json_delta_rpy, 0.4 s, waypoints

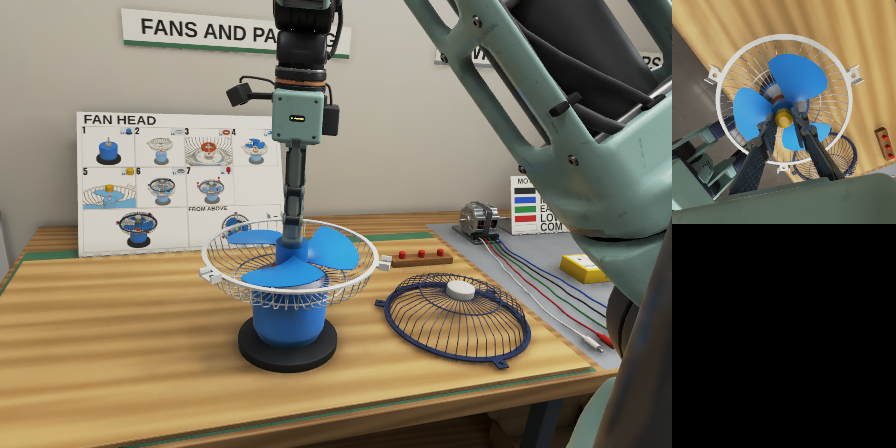R 462 232 202, 0 1 -100, 100 -6 0, 27. Base. Camera -163 246 447, 93 -11 -36, -9 -99 7

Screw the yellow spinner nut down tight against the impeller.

{"arm": {"position": {"x": 0.0, "y": 0.1, "z": -0.8}, "rotation": {"roll": 0.0, "pitch": 0.4, "yaw": -49.5}, "grip": 0.00}, "base": {"forward": 0.0, "left": 0.2, "turn_left": 0.0}}
